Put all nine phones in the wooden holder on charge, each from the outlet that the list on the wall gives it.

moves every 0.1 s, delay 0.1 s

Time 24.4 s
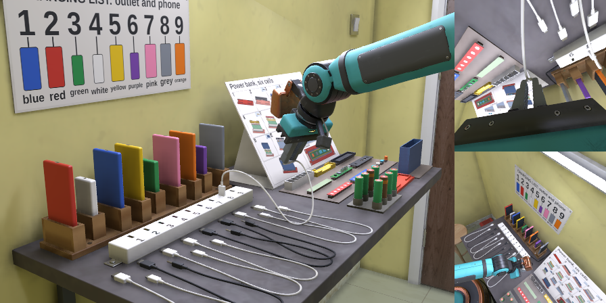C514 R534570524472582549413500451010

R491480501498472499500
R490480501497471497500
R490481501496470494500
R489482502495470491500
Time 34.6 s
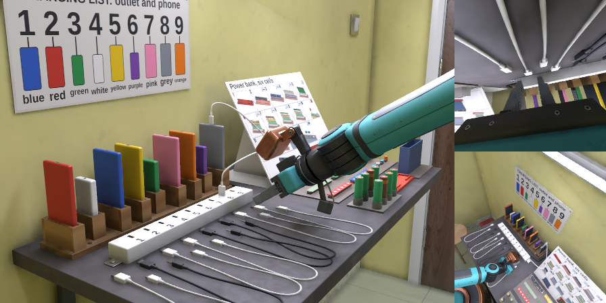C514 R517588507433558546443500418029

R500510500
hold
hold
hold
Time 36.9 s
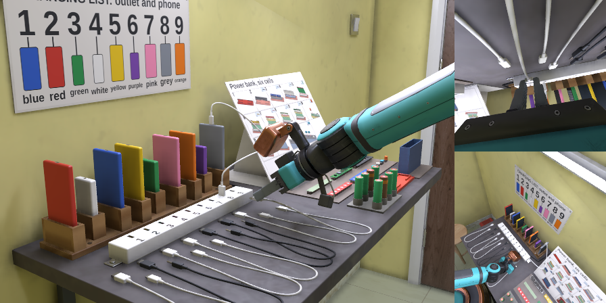C514 R516586507431560541449500414015

R499491500493482484500
R499492500493482482500
R499493500494481481500
R499492500495481481500
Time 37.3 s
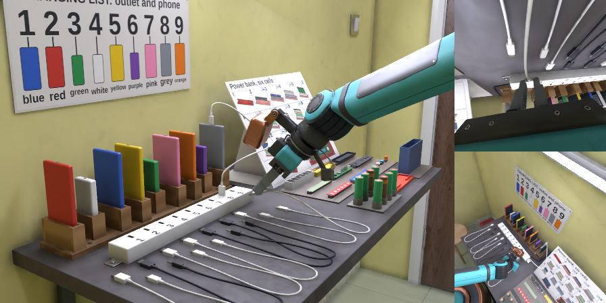C514 R516582508440577519470501404014

R498493500496481481500
R497494500497481480500
R497494500498481480500
R497495500499480480500
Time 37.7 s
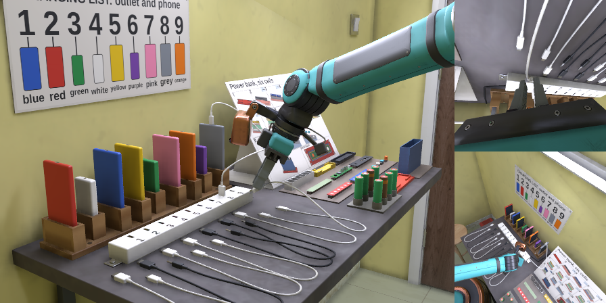C514 R515580508458591503494501400014

R496495500501480481500
R496495500502481481500
R496496500503481481500
R497496501504481481500
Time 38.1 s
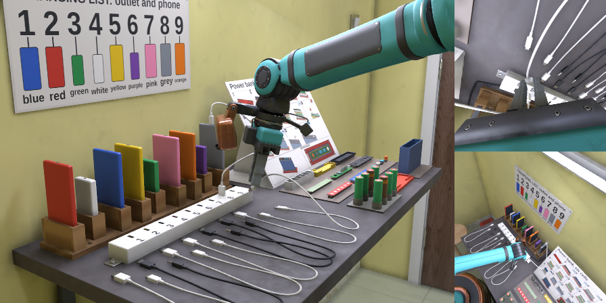C514 R514579508481598497518501402014

R497497501505481481500
R497496501507481482500
R496497502508481482500
R496498502509481483500
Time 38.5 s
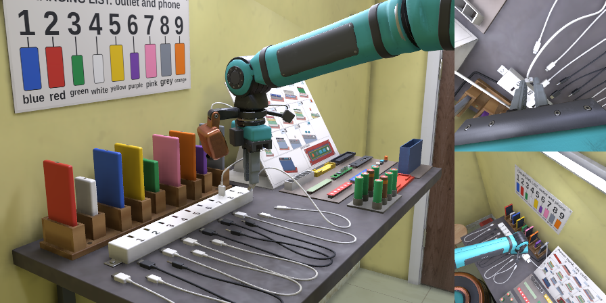C514 R513578509505600503542500409014

R496498503510481483500
R496498503511481484500
R495498504512481485500
R494499504513481485500
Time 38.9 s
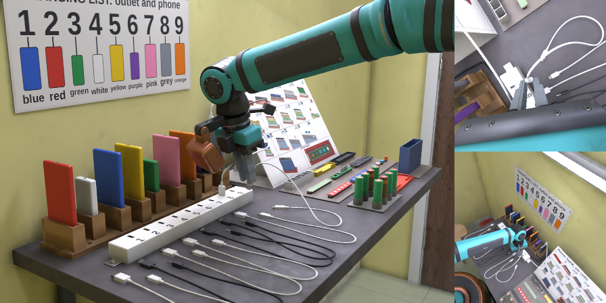C514 R511578510521596516560500420014

R492500507514481486500
R488500510514482488500
R481502515511487492500
R477503517506492495500
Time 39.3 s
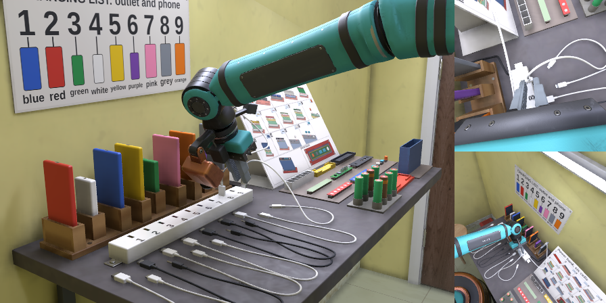C514 R507578513532586540579500438014

R482503514
hold
hold
R501498500501500501500
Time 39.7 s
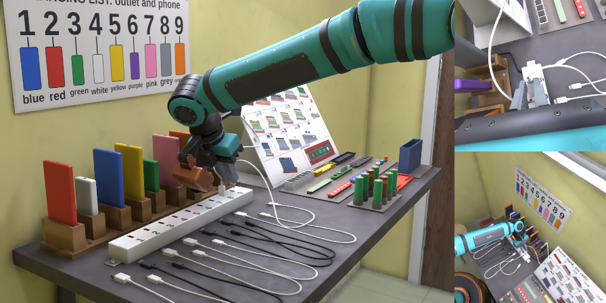C514 R501579518532584544581499442014

hold
hold
hold
hold
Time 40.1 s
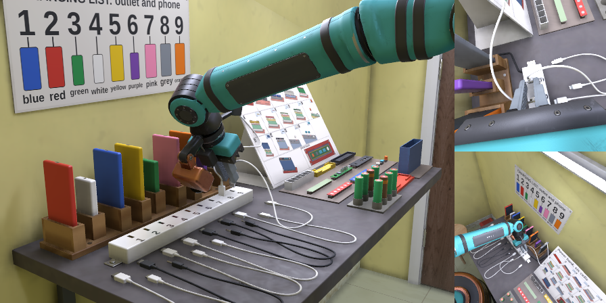C514 R501579518532583545581501442014

hold
R501498500
hold
hold
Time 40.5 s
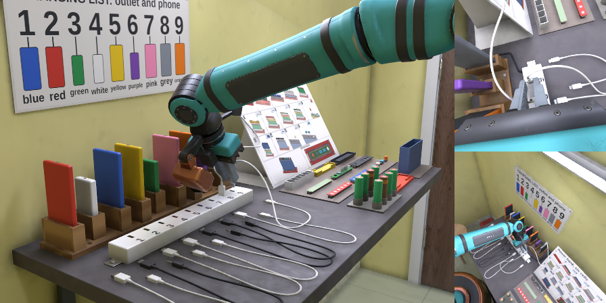C514 R501579518532583545581500442014

hold
hold
hold
hold
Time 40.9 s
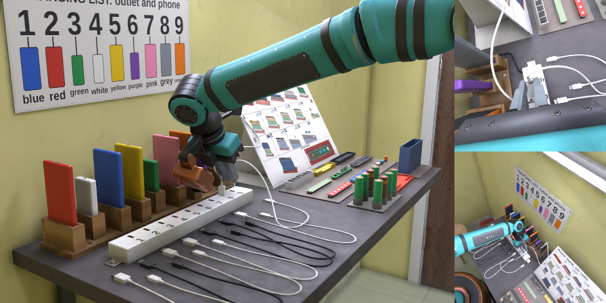C514 R501579518532583545581500442014

R500502500
R500505500
R500506499
R500505499
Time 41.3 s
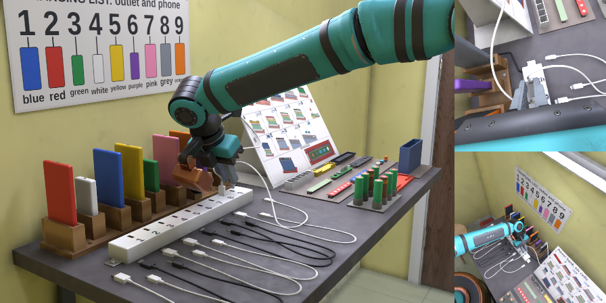C514 R501580518532583545581500442014

R500504499
R501504500
R501504500
R501505500
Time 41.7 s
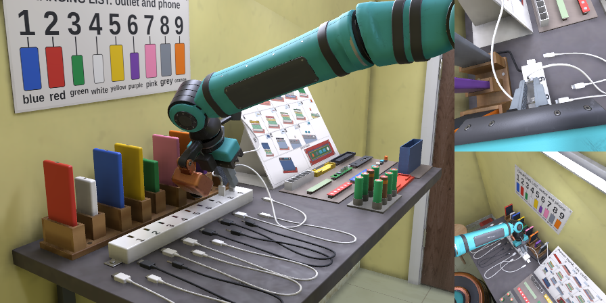C514 R501582518532583545581501442014

R501506500
R501507500
R501508500
R501508500
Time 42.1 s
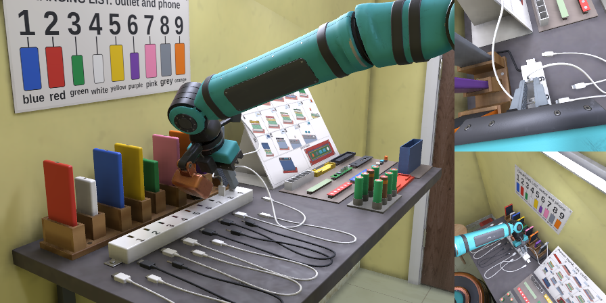C514 R501583518532583546581501442014

R501510500
R501509500
hold
hold
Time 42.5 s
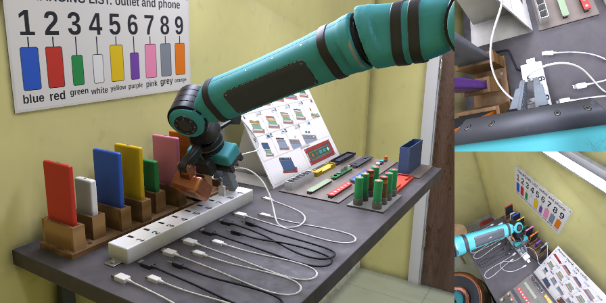C514 R501584518532583546581501442014

R501503500
R501499500498499501514
R501498500
hold
R501497499500500500500
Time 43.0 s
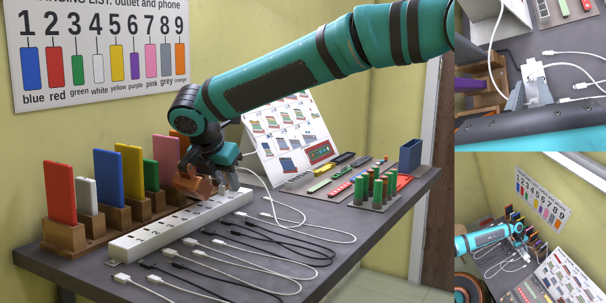C514 R501584518532583545582500442028

R501496498
R498485491500500501500
R496473484498500502500
R501469483489502508500
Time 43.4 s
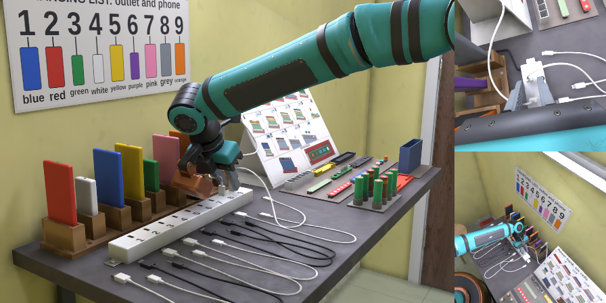C514 R501583517532583545582500442028

R508475488481504514497
R514484495477511519500
R515488499478517520500
R514492501480523519500
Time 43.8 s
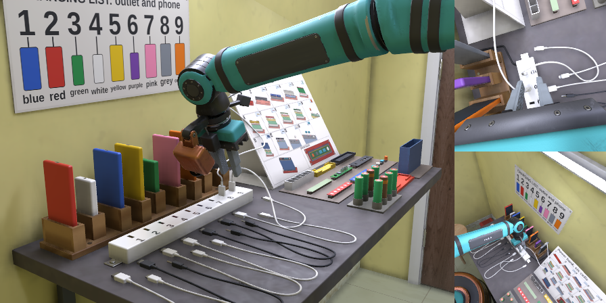C514 R502574512523592531580500440025

R513494503483527518500
R514495503486529518500
R515496504489529519500
R516497504491529519500
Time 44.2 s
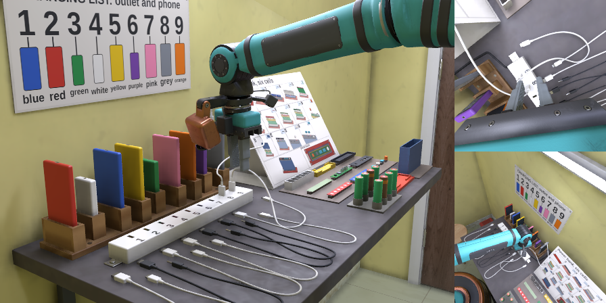C514 R506572513505600504559500419025

R516497505493529520500
R515499506494529521500
R516499506497529521500
R516501506499529521500
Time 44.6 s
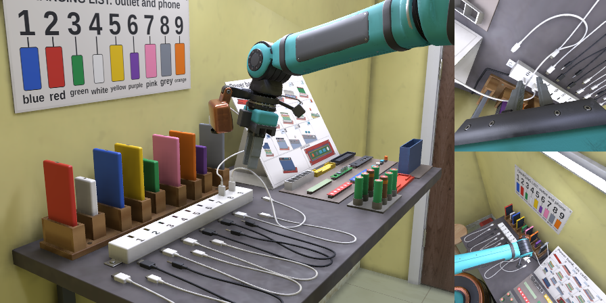C514 R512571515477597495521500402025

R516502505501529521500
R516503506502529521500
R515504506504530519500
R515506506505531516500
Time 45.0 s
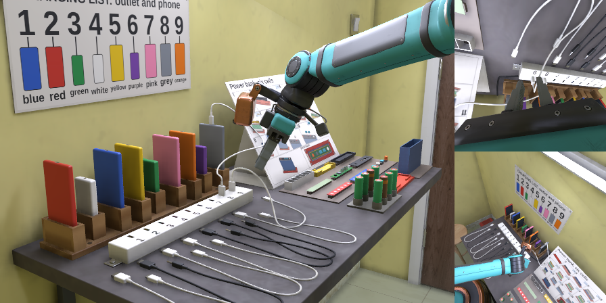C514 R518572517452588507484500401025

R514507505506532512500
R512509505505531507500
R509511504504529504500
R507515505502524501500
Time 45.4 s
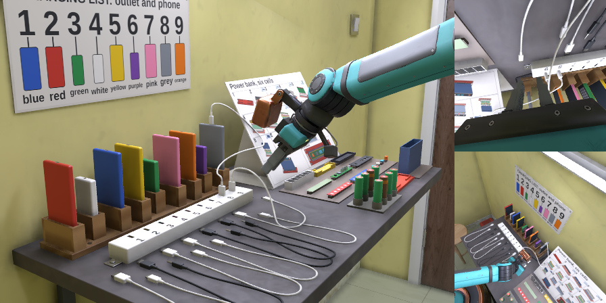C514 R522574520445578529452499412025

R505518504501519500500
R503513503501512500500
R501506501
hold
